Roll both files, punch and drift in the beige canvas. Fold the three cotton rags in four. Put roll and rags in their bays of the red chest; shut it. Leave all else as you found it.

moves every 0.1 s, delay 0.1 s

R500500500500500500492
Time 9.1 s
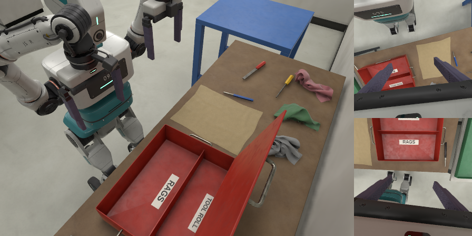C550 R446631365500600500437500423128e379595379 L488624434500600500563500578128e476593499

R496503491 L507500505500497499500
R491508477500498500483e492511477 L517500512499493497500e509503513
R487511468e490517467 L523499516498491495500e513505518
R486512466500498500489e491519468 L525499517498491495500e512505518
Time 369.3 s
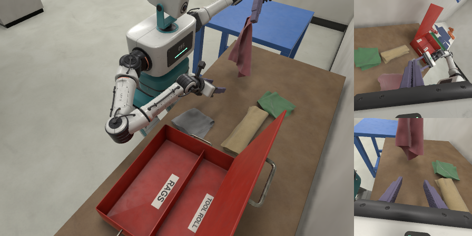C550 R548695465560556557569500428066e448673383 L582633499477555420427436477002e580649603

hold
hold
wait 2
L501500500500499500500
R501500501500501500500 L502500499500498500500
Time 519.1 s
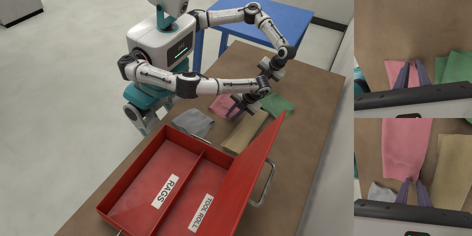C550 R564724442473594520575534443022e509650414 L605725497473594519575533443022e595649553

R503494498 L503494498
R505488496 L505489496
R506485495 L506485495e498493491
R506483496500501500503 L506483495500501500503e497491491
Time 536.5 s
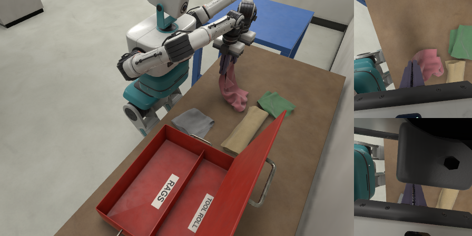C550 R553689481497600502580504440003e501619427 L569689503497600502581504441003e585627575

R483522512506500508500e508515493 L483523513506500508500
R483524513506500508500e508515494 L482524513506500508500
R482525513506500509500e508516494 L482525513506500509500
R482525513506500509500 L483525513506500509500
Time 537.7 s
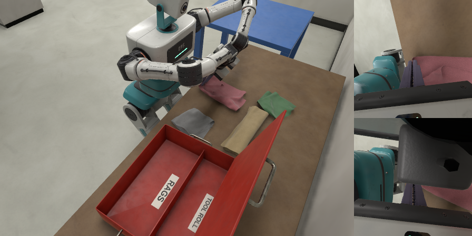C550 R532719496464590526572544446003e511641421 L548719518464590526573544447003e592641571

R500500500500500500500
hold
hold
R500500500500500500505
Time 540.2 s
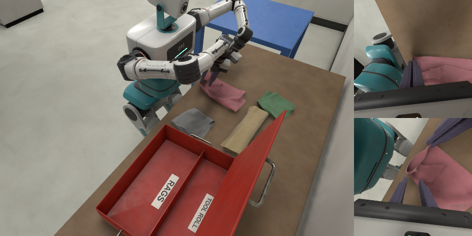C550 R537712490479597513597522488036e508636420 L548720519446583485570535438003e581658604

R505500496500484493500e498497499 L500499499490497504500
R505501497500483494500e500498501 L500499500494498502500
R505501497499482495500e502501502 L500500500
R506502497499482496500e503503503
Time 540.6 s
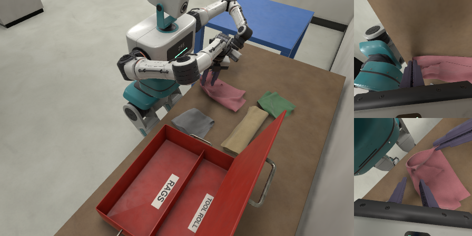C550 R539713488487599509598511514039e507636419 L548720519443577471571530437003e575662612

R507503499499482497503e504503504
R507503500499482497500
R507503500499482496500
R507503500499483496500
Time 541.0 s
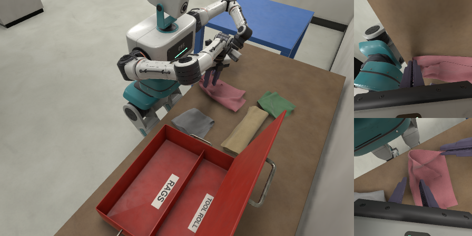C550 R542714487491599505591507541039e509637420 L548720519443577471571530437003e575662612

R507503501499483496500
R507503501500482496500
R507503501500482496500e501501501
R506502500499482496500
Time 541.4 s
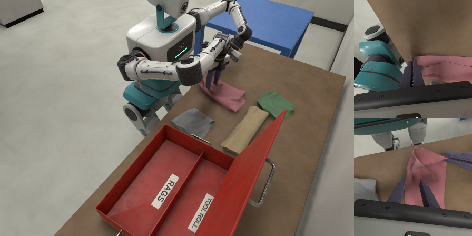C550 R545715487496600502577502564042e511639421 L548720519443577471571530437003e575662612

R504502500499484496500
R502501501500490498500
hold
R500500500
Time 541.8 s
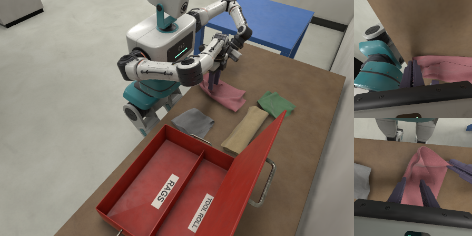C550 R547716487501600500560499580042e511640422 L548720519443577471571530437003e575662612

hold
R500501500500500500497
R502506502
R503512504
R504515506
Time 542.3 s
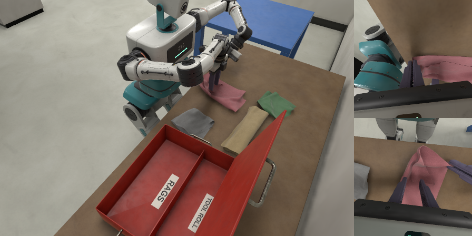C550 R547718488500600500560499580039e511641422 L548720519443577471571530437003e575662612

R505516506500501500495
R504516505
R503514503
R501510502
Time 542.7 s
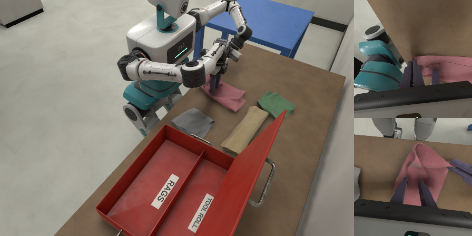C550 R549725490500600500560500580034e514644424 L548720519443577471571530437003e575662612

R500507501
R500504500
hold
R500502500500499500493
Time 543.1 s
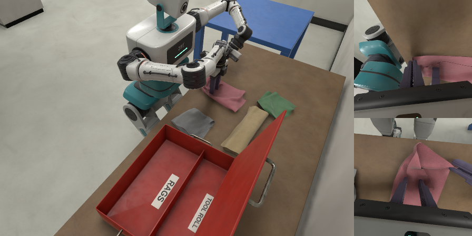C550 R549727491500600500560500580034e515646425 L548720519443577471571530437003e575662612

hold
R500501500500500500500
Re500496502
hold
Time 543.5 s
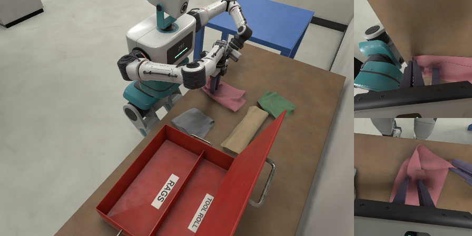C550 R549727491501600501560499580027e515646425 L548720519443577471571530437003e575662612

hold
R500501499500500500494
R499501498
R498502497500500500493
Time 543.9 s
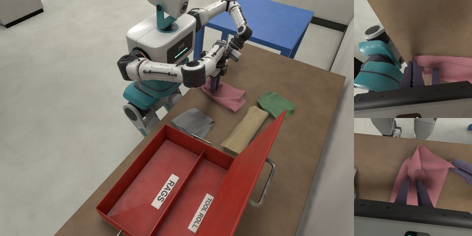C550 R549727491501600501560499580022e515645425 L548720519443577471571530437003e575662612

R498502497
R498502497499500500497
R497501496
R497501496500500500494
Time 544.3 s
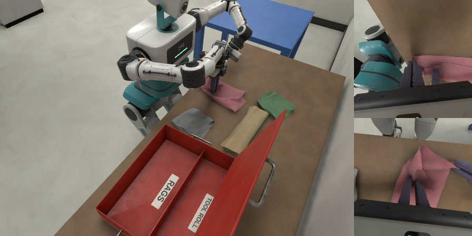C550 R549727490501600500560499580012e514645424 L548720519443577471571530437003e575662612

R498501496500500500494
R498501497500500500495
R497501496
R496501495
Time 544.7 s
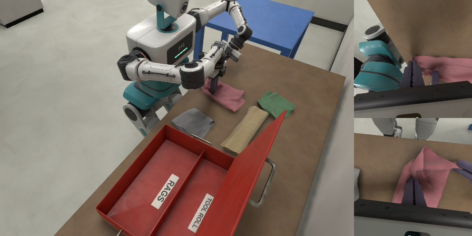C550 R548727488501600500560499580002e513645423 L548720519443577471571530437003e575662612

R497500496
R499500498
hold
R500499500
R499495501
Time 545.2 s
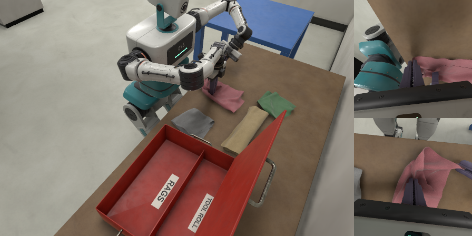C550 R547727487501600500560499580002e513645421 L548720519443577471571530437003e575662612

R499491502
R499488502
R499487502
R499487503
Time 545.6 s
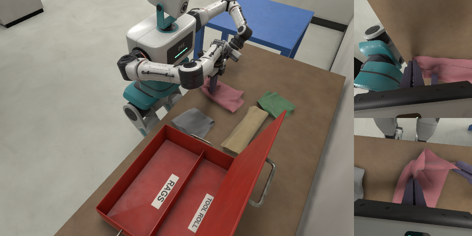C550 R547724488501600500560499580002e512643422 L548720519443577471571530437003e575662612

R499488503
R499489502
R499491502
hold
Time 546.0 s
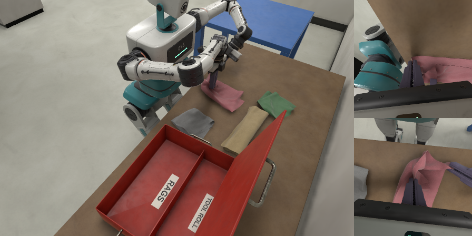C550 R546718489501600500560499580002e512641422 L548720519443577471571530437003e575662612

hold
hold
hold
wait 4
R500491498500507499500 L503491499500500496500
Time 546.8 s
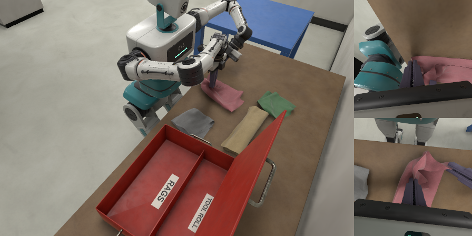C550 R546717489501600500560499580002e512640422 L548720519443577471571530437003e575662612

R499481495499514499500e492484499 L506481498500499492500
R498475494499515498500e490480499 L507474498500499490500
R498473494499515498500e490481499 L507472498501499491500
R498472493499516498500 L508470497501499491500
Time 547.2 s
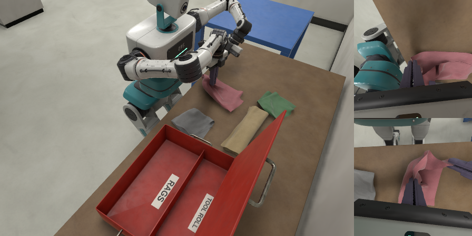C550 R546710488503600499572498569002e509635422 L550713519451582471575522437003e574661613

R498471493499516498500 L508469497501499491500
R498472493499516499500 L509470497501499491500
R499473493499516498500 L510471496501499491500
R502474492499515497500e487482502 L512473494500499490500e504481490
